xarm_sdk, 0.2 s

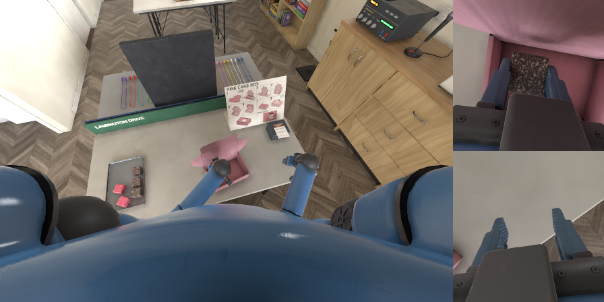R 416 -357 141, 36 -9 -93, -24 -97 0, 61. L 403 61 125, 39 19 -90, 43 -90 -1, 45. Base. Head 0 63. Camera 94 0 919, 45 0 -89, 0 -100 0
right.set_servo_cartesian([415.8, -357.1, 140.7, 179.9, -22.0, -13.6])
right.set_gripper_position(553)
left.set_servo_cartesian([403.0, 60.6, 124.9, -179.6, -26.0, 25.3])
left.set_gripper_position(410)
base.move(0.0, 0.0, 0.0)
head.move(0.0, 63.0)

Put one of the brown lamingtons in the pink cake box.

right.set_servo_cartesian([415.7, -357.1, 140.7, 179.9, -22.0, -13.6])
left.set_servo_cartesian([428.1, 24.6, 104.7, -179.9, -26.0, 25.1])
left.set_gripper_position(408)
base.move(-0.1, -0.1, 0.0)
